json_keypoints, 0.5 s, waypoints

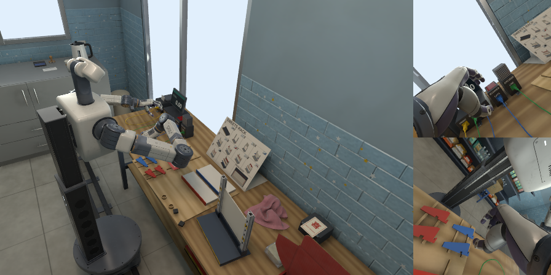R 343 -44 152, -1 27 -96, -98 18 6, 27, tips 15 18 124, 15 76 125, 6 43 75, -10 40 66, -21 39 60. L 588 239 192, 53 -31 -79, -73 31 -61, 64, tips 15 -7 124, 24 -86 126, 6 -87 125, -10 -40 66, -22 -39 60. Base. Camera -315 -1251 1176, 57 60 -57, 75 -66 6
{"right": {"points": [343.9, -75.5, 267.8, 365.5, -47.8, 150.7, 319.6, -39.4, 153.6], "thumb": [14.9, 17.8, 124.0], "index": [15.4, 75.7, 125.0], "middle": [6.1, 43.4, 74.7], "ring": [-10.0, 40.3, 66.3], "little": [-21.3, 39.3, 60.1]}, "left": {"points": [524.9, 275.9, 286.9, 557.2, 252.0, 166.2, 618.7, 225.5, 217.4], "thumb": [14.5, -6.9, 124.1], "index": [23.7, -85.7, 125.7], "middle": [6.0, -86.7, 124.9], "ring": [-9.7, -40.1, 65.9], "little": [-21.5, -39.4, 59.6]}, "base": [0.0, 0.0, 0.000]}

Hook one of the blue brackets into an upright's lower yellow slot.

{"right": {"points": [319.7, -28.7, 177.2, 335.4, 10.7, 62.5, 288.8, 4.3, 63.6], "thumb": [15.1, 17.1, 124.0], "index": [15.5, 75.9, 124.9], "middle": [6.0, 43.3, 74.4], "ring": [-10.0, 40.6, 66.0], "little": [-21.0, 39.3, 60.2]}, "left": {"points": [524.9, 276.1, 286.8, 557.1, 252.2, 166.0, 618.8, 225.7, 217.3], "thumb": [14.6, -7.0, 124.2], "index": [23.6, -85.9, 125.7], "middle": [6.1, -86.8, 125.1], "ring": [-9.7, -40.1, 66.2], "little": [-21.3, -38.9, 59.6]}, "base": [0.0, -0.1, 0.000]}
